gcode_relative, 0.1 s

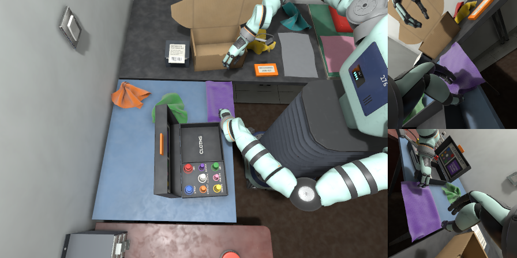R 469 -214 162, 7 5 -100, 82 57 8, 26, tips 13 20 104, 17 59 105, 3 58 105. L 495 -10 27, 1 -7 -100, -17 98 -8, 37, tips 12 -15 104, 18 -64 105, 3 -65 105. Base. Camera 647 379 870, -2 -39 -92, -100 1 2

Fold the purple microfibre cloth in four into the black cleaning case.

T1 G91 G1 X0.0 Y0.0 Z0.0 A0.0 B0.0 C0.0 S26.4
T2 G91 G1 X0.1 Y-0.1 Z-3.4
